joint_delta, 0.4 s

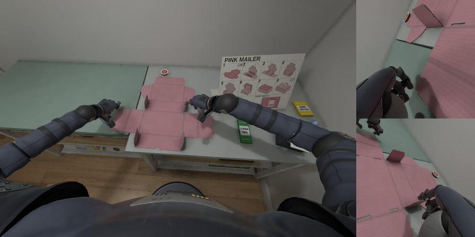R joints 50 40 -73 109 39 -49 30, 509 -52 902, 8 10 -99, 74 66 13, 72, tips 15 -12 123, 15 106 124, 6 44 74, -10 40 66, -21 39 59. L joints 15 61 -40 95 30 -34 15, 532 402 817, 19 27 -95, -92 38 -7, 30, tips 16 -16 107, 16 -78 107, 6 -44 74, -10 -40 66, -21 -39 59. Torso joints 760. Base. Head 4 58. Camera 119 4 1457, 53 3 -85, 6 -100 0

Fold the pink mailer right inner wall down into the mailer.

R589377432408638483338499t500500500i500499500m500500500r500500499l500500500 L501497498497494497497499t499500500i500500500m500500500r500500499l500500499 T501 B500500500 E499499
